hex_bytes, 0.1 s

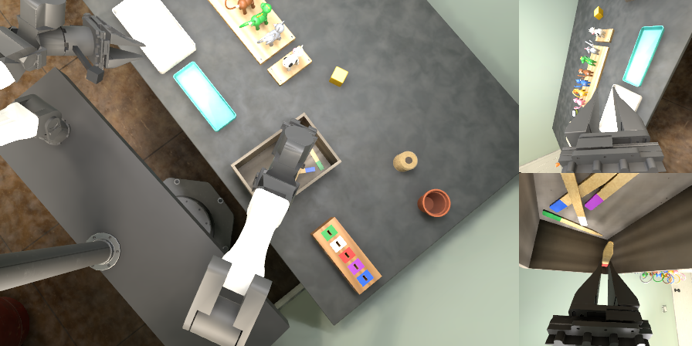R 90 931 188, 30 67 68, -90 -4 43, 12. L -253 808 359, 75 61 26, -27 65 -71, 24. Camera 1814, 1 99 12, 100 -1 0

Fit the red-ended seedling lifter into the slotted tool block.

78981274480B7F6879E0B91278E8387A38C791CADB
